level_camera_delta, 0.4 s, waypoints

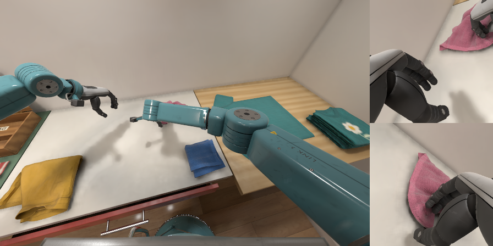R -119 481 417, 0 100 7, 4 -7 100, 40, tips 15 19 124, 21 74 126, 4 74 125. L -323 369 381, 0 100 -1, -34 -1 -94, 40, tips 15 -19 124, 21 -74 125, 4 -74 125. Base. Head 0 50. Camera 624, 0 77 64, 100 0 0

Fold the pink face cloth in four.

R500504497500500500501t500500500i500500500m500500500 L499501500500499500501t500498500i500500500m500500500 B500500500 E496501
